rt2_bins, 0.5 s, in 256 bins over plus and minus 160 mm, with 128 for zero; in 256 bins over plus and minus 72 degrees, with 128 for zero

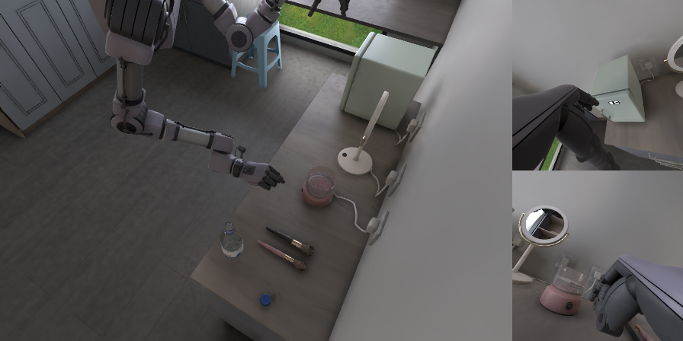R 362 -300 71, 78 -25 -58, 45 -42 79, 0, tips 21 44 81, 20 47 124, 5 44 74, -11 40 66, -27 37 60. L 555 198 383, 0 0 -100, -100 0 0, 96, tips 15 12 123, 26 -105 124, 5 -106 125, -16 -106 122, -40 -102 103. Base. Camera 248 -839 930, 3 57 -82, 100 -5 0

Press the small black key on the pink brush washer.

0 122 129 137 128 128 128 255 128 128 128 128 127 128 128 128 128 128 128 128 128 128 128 128 128 128 128 128 128 0 128 128 128 128 128 128 128 128 128 128 128 128 128 128 128 128 128 128
